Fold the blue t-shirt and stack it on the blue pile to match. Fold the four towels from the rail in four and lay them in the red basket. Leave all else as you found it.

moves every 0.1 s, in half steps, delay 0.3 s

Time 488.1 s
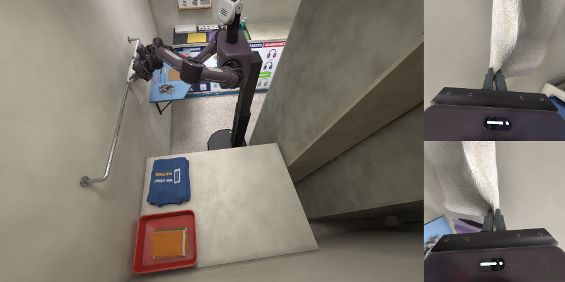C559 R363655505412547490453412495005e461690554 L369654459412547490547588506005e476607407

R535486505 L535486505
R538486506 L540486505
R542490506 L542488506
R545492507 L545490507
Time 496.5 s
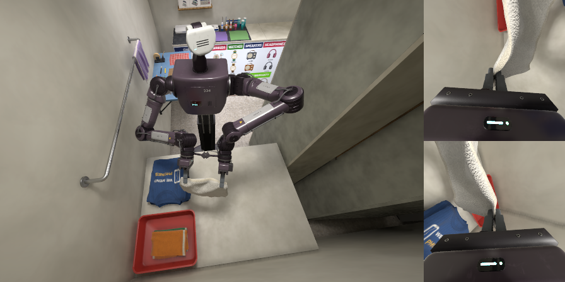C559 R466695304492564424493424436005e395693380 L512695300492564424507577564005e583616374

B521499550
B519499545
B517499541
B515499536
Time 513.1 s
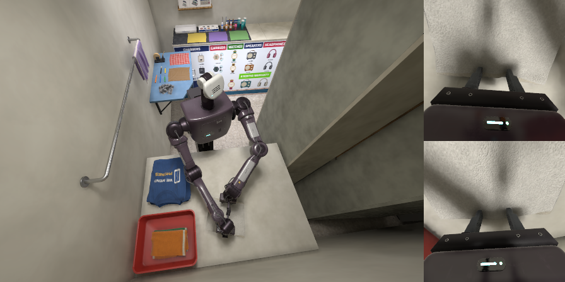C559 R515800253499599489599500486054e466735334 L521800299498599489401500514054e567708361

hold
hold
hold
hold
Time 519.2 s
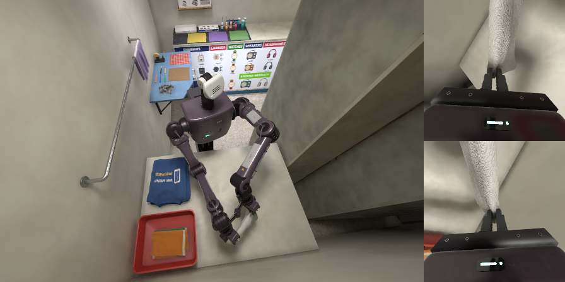C559 R525747243534587464564450441008e473736339 L554747276533587463436549559008e567659362

R505496497497506495500 L519498489e509522495
Le502516495
hold
hold
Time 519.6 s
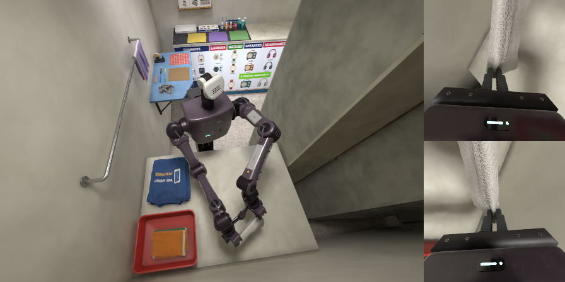C559 R529746239536583458554445436008e473736339 L563746269535584457446555564008e569661362

L501498506501500497500
hold
B501499495
B502496483
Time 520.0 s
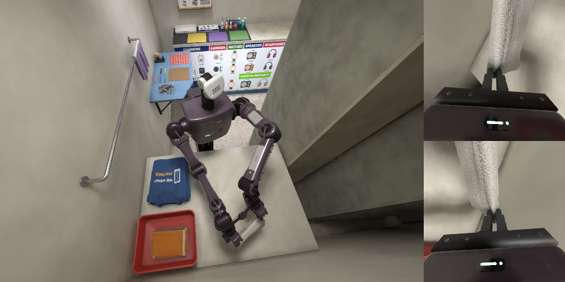C559 R529746239536583457553444436008e473736339 L564746268535583457447555564008e570662362

B504493470
B506490457
B507488446
B508486438
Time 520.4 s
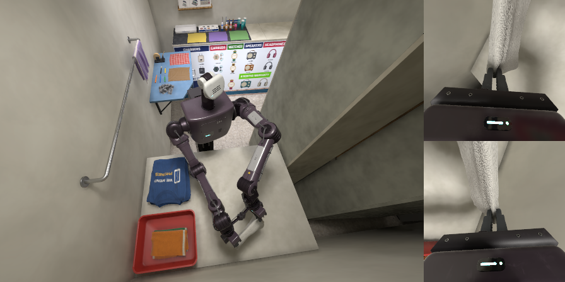C559 R525746238535583456552444435008e471736339 L561745266534583456448556565008e568662359

B509484432
B509483428
B509484428
B509484430
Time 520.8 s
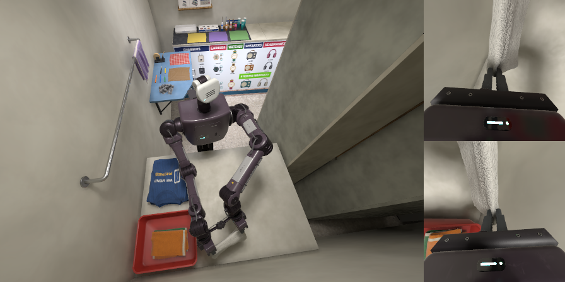C559 R491746229528583451540444428008e455736337 L531746251527583452459555573008e553662342

L503498505 B508485434
B507487442
B506489451
B505491463
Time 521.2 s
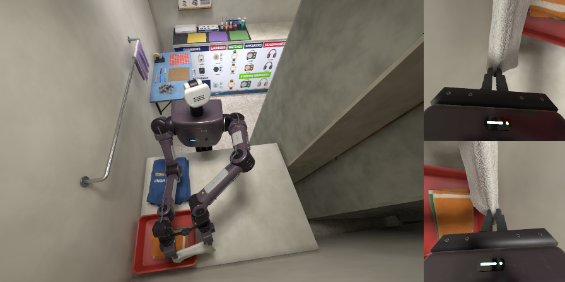C559 R443746226516583446523444421008e431736340 L487746239516583447476556580008e528662323

B503494476
B502498489
hold
hold
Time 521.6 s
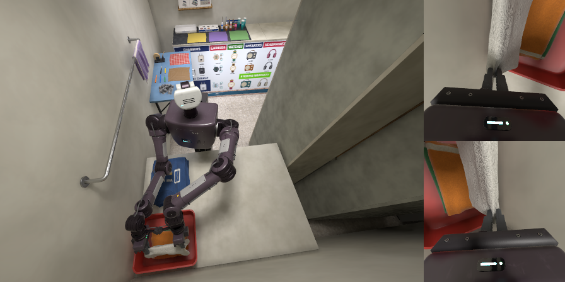C559 R409746231508583444511444418008e416736345 L454746237508583445489556582008e509662313

hold
hold
hold
R499498503 L499498503500500500500
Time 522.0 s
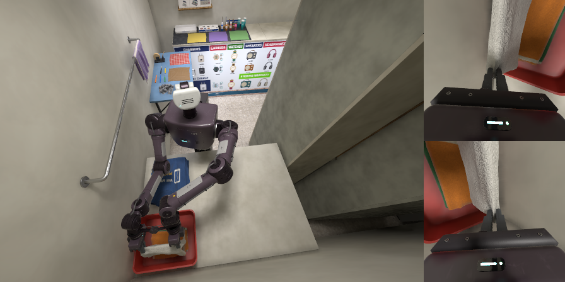C559 R406746231507583444510444418008e414736345 L451746237506583445491556582008e507662312

hold
hold
hold
hold
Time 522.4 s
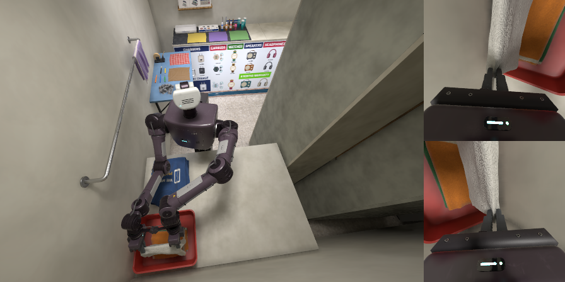C559 R406746231507583444509444418008e414736345 L451746237506583445490556583008e507662312

hold
hold
hold
hold
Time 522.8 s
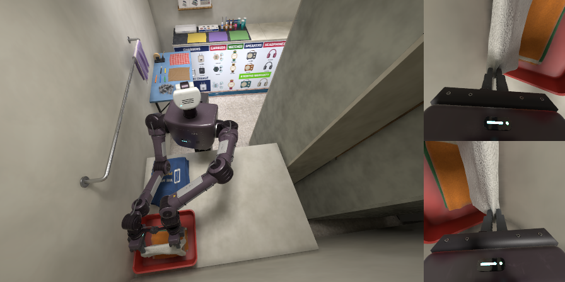C559 R406746231507583444510444418008e414736345 L451746237506583445490556583008e507662312

R499504498 L502504499
R497510495497500499500 L500512496497500499500
R495516491 L498516492
R494520490 L497518490497500499500
R493518488497502499500 L498520488
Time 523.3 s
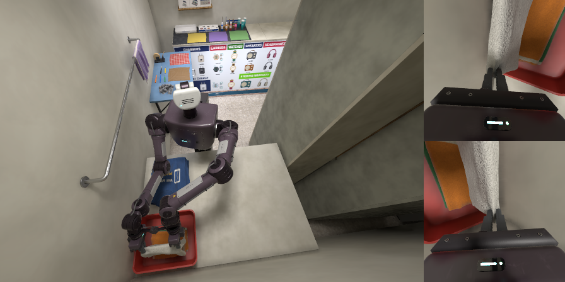C559 R406746231507583444510444418008e414736345 L451746236506583445490556582008e506662312

R494518485 L500520484496502498500e487538493
R497520483497502499500 L502522483
R499520482496502500500 L504522482496500500500
R502518483 L504520482495500498500
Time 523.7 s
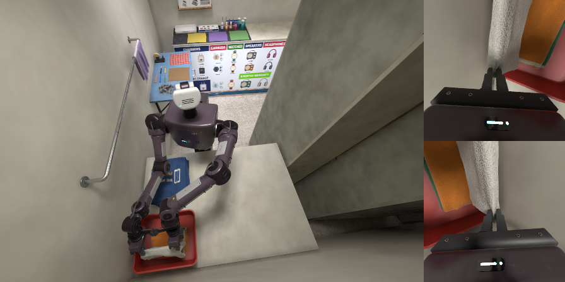C559 R405751228507582443509442419008e414735345 L450750233506582443490557582008e504666311

R502516483496502500500 L505518484496500498500
R502514483 L505514484496500500500
R502514483496500500500 L506514483496500500500
R503510485 L507512484e490532499
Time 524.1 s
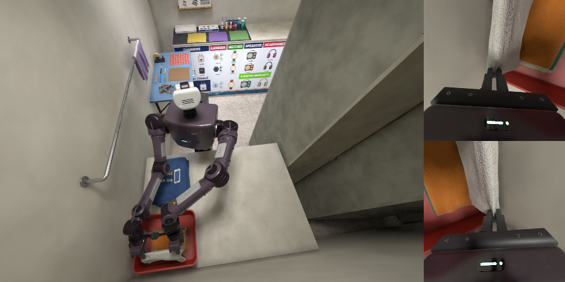C559 R404756224507581441509441420008e413734344 L450756229506581441491559580008e502672310

R501508490 L505510488496500498500e491534500
R501512497497502499500 L505514497e489524501
R498518505495502498500 L503518505497500499500e491520500
R498518513 L502518512497500499500
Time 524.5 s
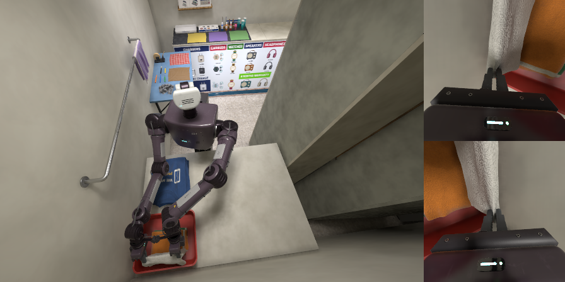C559 R405759219507579440509439421008e413732342 L450759225506579440491561579008e501677310

R500516516 L503516517
R498512522 L503512521
R497510527500500500500 L501512527
R495510532501500502500 L502510531
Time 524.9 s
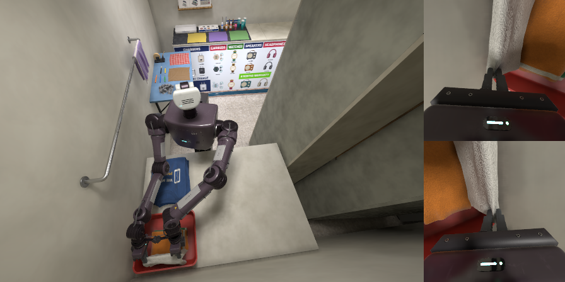C559 R405763219508578438508437422008e413733343 L450763224507578438491562578008e501680310

R496510534501500502500 L499510535502500499500
R496512534503500501500 L499510535503500501500
R496514534 L501514534504500500500
R496516534503502501500 L500516532
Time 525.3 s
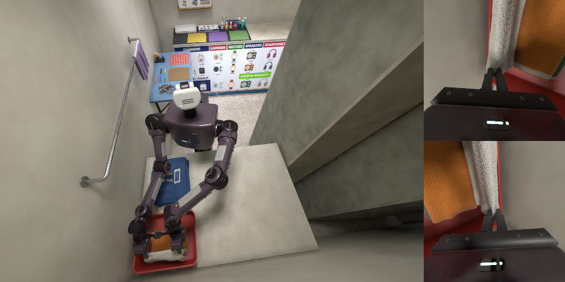C559 R404766224507578438509438422008e414738347 L450766230507578438491562578008e503680309

R495516532504502500500 L500518532503500498500
R496516530504500500500 L501518530
R496520530 L500518528503498501500
R496522530503502501500 L500520528503498501500
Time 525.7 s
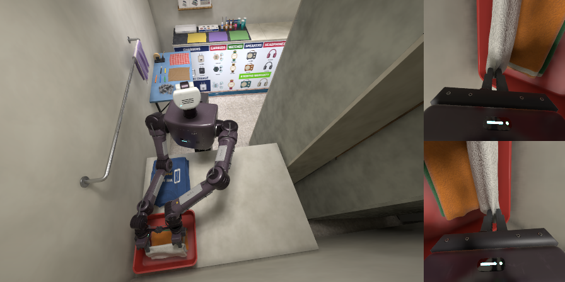C559 R404769231507580440509439421008e415743353 L449769237506580440491560579008e504680309

R498522529503502501500 L501522530504500500500
R497522527503500501500e507508512 L501522527e492508502
R498522524503500501500 L501522522502500499500
R498522524503502501500 L501522522502500499500
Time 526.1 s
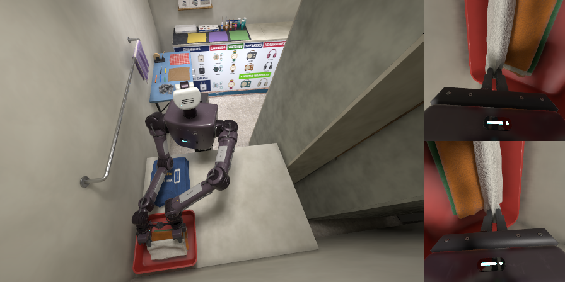C559 R403774237507581442509441420008e415746357 L448774242506581442490559580008e505682309

R497522523503502501500 L501522522503500501500
R497522520504500500500 L502522520504500500500
R498520517 L501522518
R498520517503502501500 L502520515502500499500
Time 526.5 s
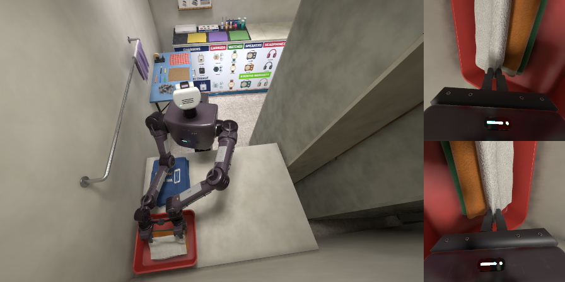C559 R402779242507582443509443419008e416749362 L448779247506582443491557582008e504684309

R497518515503502501500 L502518512
R499510510 L503512510502500499500
hold
R500500504
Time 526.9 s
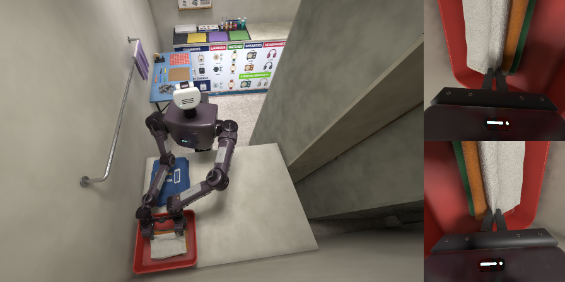C559 R402784245507583445509444417008e417750364 L447784251506583445490555583008e504687309

hold
L502498503
R498498505503500501500 L502496503503500501500
R498496505505500502500 L503496505504500500500
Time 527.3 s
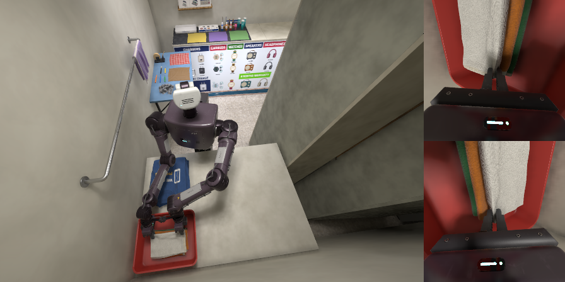C559 R402786246507583445509445417008e417751365 L447786252506584445490555583008e503688309

R499496507505502502500 L503498505504500500500
R499498507505500502510 L503498505504500500510
R498496505504500502509 L503496505504500500509
R499494503503500501522 L504494502502500499522
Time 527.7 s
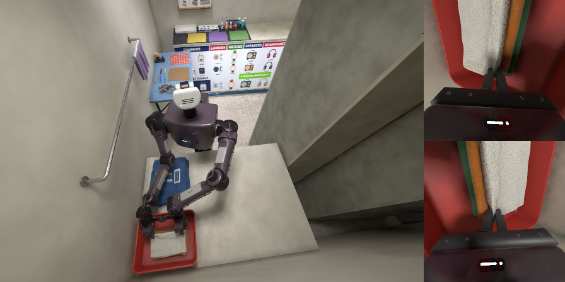C559 R402786246507584447510446416008e416750365 L447785252506584447490554584008e504688309

R500494504 L504492502503500501500
R503494505504500500500 L500492504504500500500
R502494508507502501500 L501494506507500501500
R500494509508500502500 L499496510508500502500
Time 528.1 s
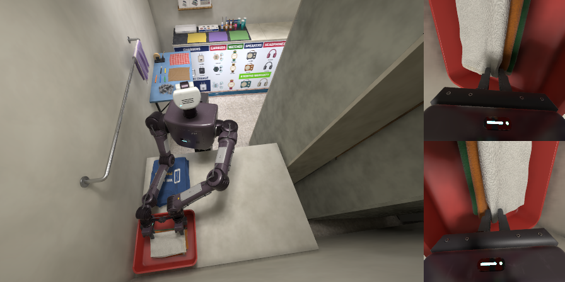C559 R401785247506586449510448415018e415750364 L447785252506586449491552585018e504687309

R501496513511500503500 L500496512510500501500
R499498519514500501500 L499498519513500502500
R498496522517500502500 L498496522517500502500
R499494523520500503500 L498494524522500502500
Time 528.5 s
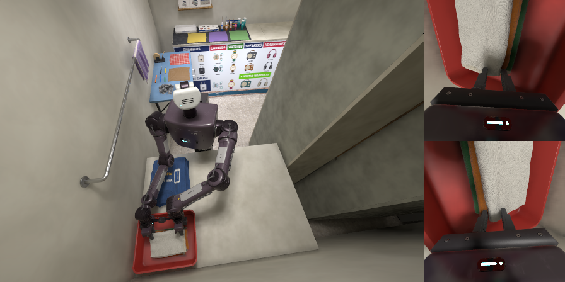C559 R401784248506588452510452413030e414750363 L447784253505588452490548587030e505687309

R499488523520500503500 L498488524520500503500
R498482522517500502532 L500482521517500502532
R501472513510500501500 L501474513510500501500
R500464504504500500500e496490489 L501464506e498478501
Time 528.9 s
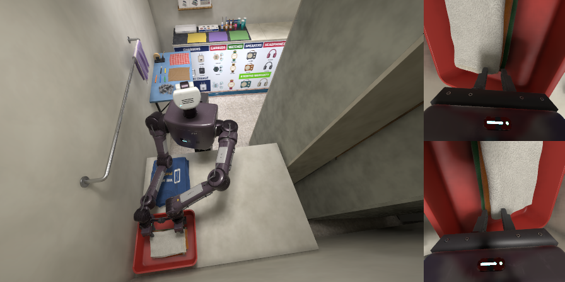C559 R401784252504593464511464407030e412748361 L446784257504593465490536593030e505686308

R501458502 L504458502
R501454502 L503456501
R503452501 L501454502
R503450501498500501500 L503452501
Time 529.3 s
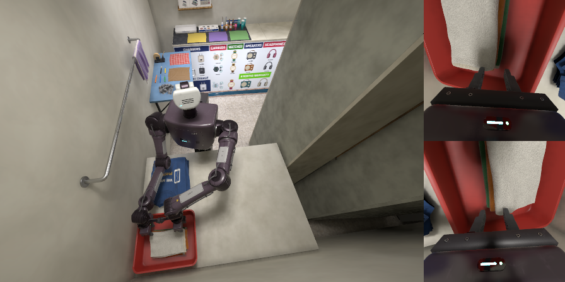C559 R401778255503596472511472405047e410747358 L446778260503596472489528595051e506683308

R504448500492504502500 L504450500494504501500
R505448502487508501500 L506448499487508501500
R512448505484510500500 L512448498484510500500
R517448506484510500500 L516448496484510500500
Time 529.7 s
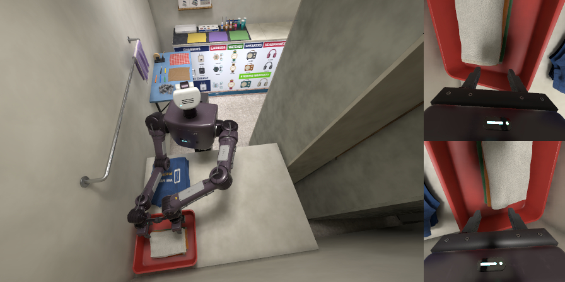C559 R401768255503596472511472405062e410745356 L446768260503596472489528595062e508677308

R522448506484510500500 L520448495484510500500e532466505
R526448506484510500500 L526448497484510500500e538464506
R531448510484510500500 L532448496484510500500
R535450513484510500500 L535450496484510500500
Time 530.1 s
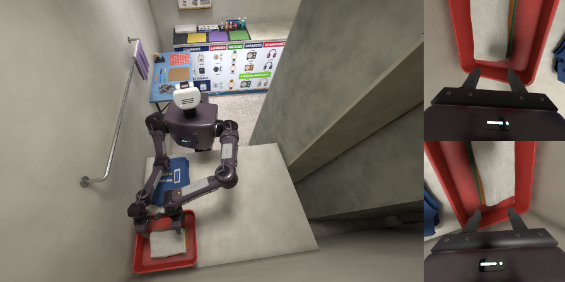C559 R403757255500592461504461408062e410746358 L448757259500592461496539592062e515670308

R538454515485510502500e474502503 L537452497484510500500
R541456516485510502500e470498501 L539454496485510502500
R541458516484510500500e474496499 L542458497485508502500
R541460516486508499500 L544460496484508500500
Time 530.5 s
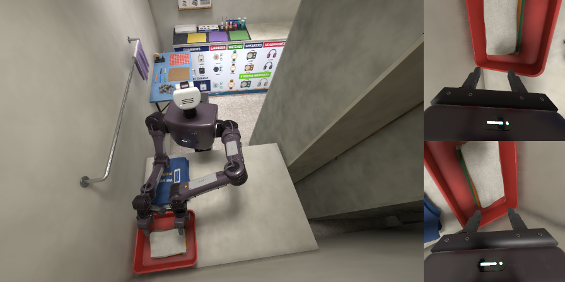C559 R409745257497587450497450413062e408748360 L455746257497587450503550587062e525663310

R541464516487508501500 L542464497486508499500
R541466516488508500500 L540466498488508500500
R538472518488506500500 L538472499491508500500
R532476516491504500500 L532476500491506500500
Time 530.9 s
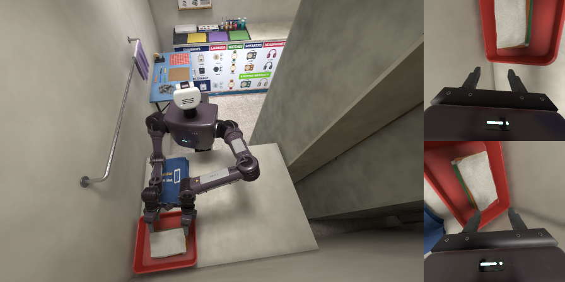C559 R418737259493581442492441420062e401748360 L463737256493581442508559580062e538658313

R519486510496502500500 L519486501
hold
hold
hold
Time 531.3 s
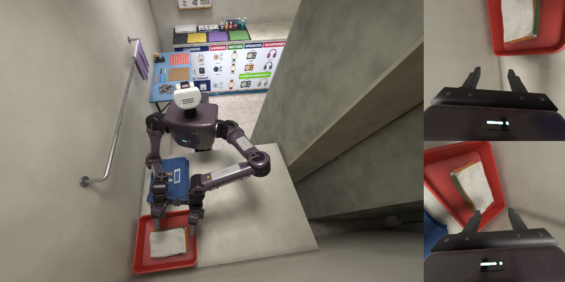C559 R427730263489575434488433426062e394745358 L472730255489575435513566574062e549657318

L499498503
hold
hold
R500498504 L502498503
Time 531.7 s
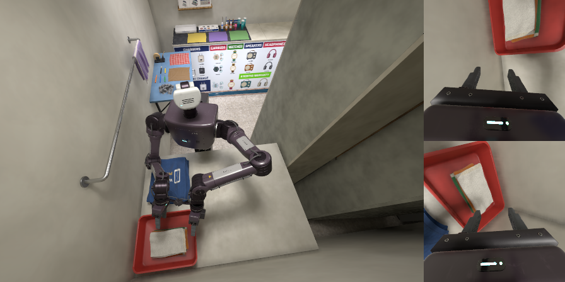C559 R428730263489574434488433427062e394744358 L473730255489574434513567573062e550657318

hold
R499498503
hold
hold
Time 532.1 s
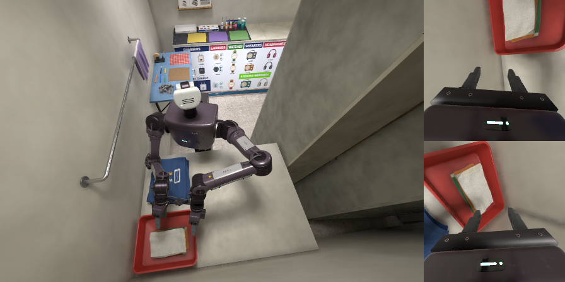C559 R428730263489574434488433427062e394744358 L473730255489574434513567573062e550657318

R499496503 L499494503e496492500
R499488503e501486497 L499486503e496484500
R499474503e501474497 L498476504e496478498
R499464503e503464498 L499464503e496468498
R499456503e505460497 L499454503e497460499
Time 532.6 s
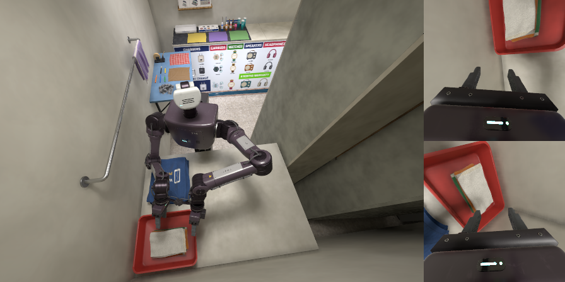C559 R428729263489574434488433427062e394744358 L473729255489575434513567573062e550656318

R499446503e505456493 L499446503e498458501
R499450503e506458494 L499450503e497460499
R499458503e504460500 L499458503e499462498
R499462503e503460501 L499460503e498462497
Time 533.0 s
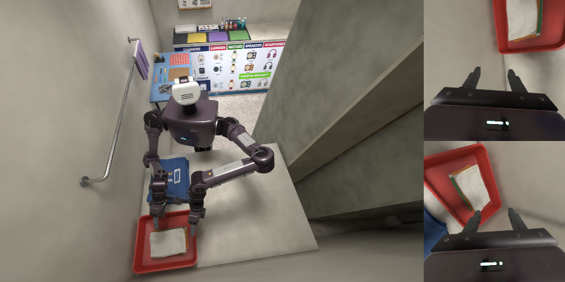C559 R428720263489574434488433427062e394737357 L473720255489575434513567573062e550649319

R499460503e504460500 L499458503e496462498
R499458503e503460498 L499458503e497462499
R499460503e503460498 L499460503e496464498
R499460503e504462500 L499460503e498464497
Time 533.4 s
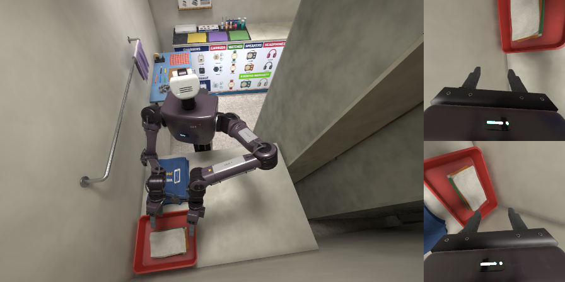C559 R428711263489574434488433427062e394727357 L473711255488575434513567573062e550640319

R499460503e504462500 L499460503e496462498
R500458504e503460498 L499458503e497462499
R500460504e503460498 L499460503e498464497
R499458503e504460500 L499458503e498462497
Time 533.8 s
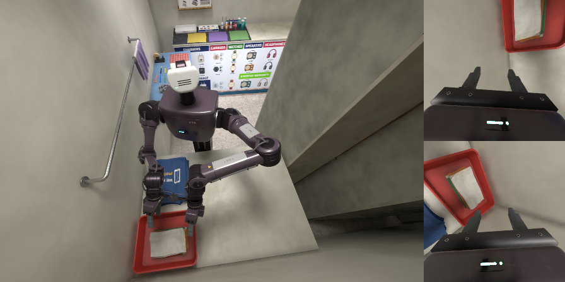C559 R428702263489574434488433427062e394719357 L473702255489574434513567573062e550631319

R499458503e504458500 L499458503e496460498
R499460503e504460500 L499460503e496460498
R499468503e502464503 L499466503e498466497
R499480503e502472503 L498478504e497476495
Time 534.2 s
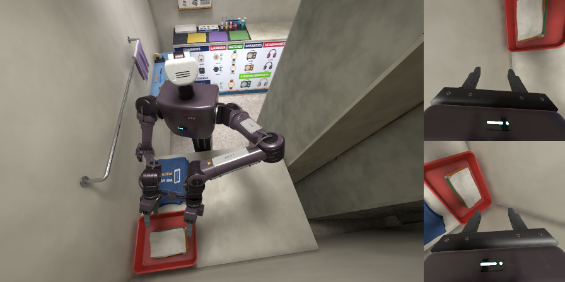C559 R428693263489574434488433427062e394710357 L473693255488574434513567573062e550622319

R499490503e504488502 L499490503
hold
hold
hold
